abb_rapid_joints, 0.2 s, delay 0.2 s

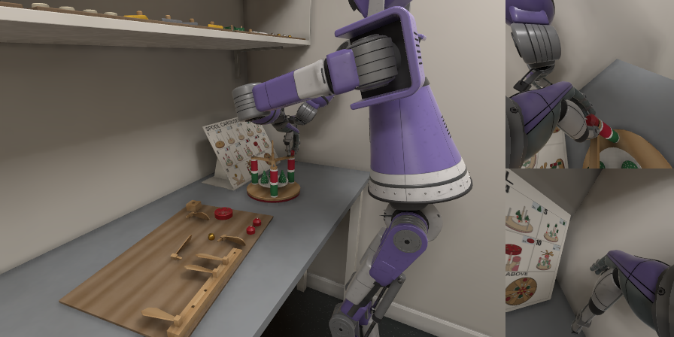R joints -63 132 30 108 25 -79 140, 490 -400 172, 27 -32 -91, 59 -69 42, 96, tips 15 -12 123, 21 106 124, 4 106 125, -13 107 122. L joints 86 9 -96 85 89 -44 -25, 383 -166 157, 2 -3 -100, 11 99 -2, 21, tips 16 -29 124, 23 -64 125, 6 -65 125, -10 -42 56. Torso joints 521. Base. Camera -135 899 501, 53 -78 -33, -84 -54 -4
T_ROB_R: MoveAbsJ [-63.4,132.1,30.1,107.9,25.1,-79.1,140.5], vmax, fine, tool0;
T_ROB_R: g_MoveTo 96.0;
T_ROB_R: Set_thumb [14.9,-12.1,123.0];
T_ROB_R: Set_index [21.1,105.7,124.2];
T_ROB_R: Set_middle [4.0,106.3,125.3];
T_ROB_R: Set_ring [-12.5,106.7,121.6];
T_ROB_L: MoveAbsJ [85.9,8.9,-95.9,85.0,89.2,-44.2,-25.4], vmax, fine, tool0;
T_ROB_L: g_MoveTo 21.0;
T_ROB_L: Set_thumb [16.3,-28.5,124.3];
T_ROB_L: Set_index [23.4,-64.2,125.0];
T_ROB_L: Set_middle [6.4,-64.9,125.4];
T_ROB_L: Set_ring [-10.1,-42.1,56.3];
Set_torso [520.6];
Set_base [0.0,0.0,0.0];

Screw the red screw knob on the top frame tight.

T_ROB_R: Set_thumb [14.9,-12.0,123.1];
T_ROB_R: Set_index [21.1,105.6,124.2];
T_ROB_R: Set_ring [-12.6,106.7,121.6];
T_ROB_L: MoveAbsJ [86.3,9.3,-96.8,86.8,84.7,-42.6,-17.7], vmax, fine, tool0;
T_ROB_L: g_MoveTo 20.2;
T_ROB_L: Set_thumb [16.3,-27.4,124.3];
T_ROB_L: Set_index [23.6,-65.2,125.0];
T_ROB_L: Set_middle [6.5,-65.8,125.4];
T_ROB_L: Set_ring [-10.1,-42.1,56.1];
Set_base [-0.1,0.1,0.0];
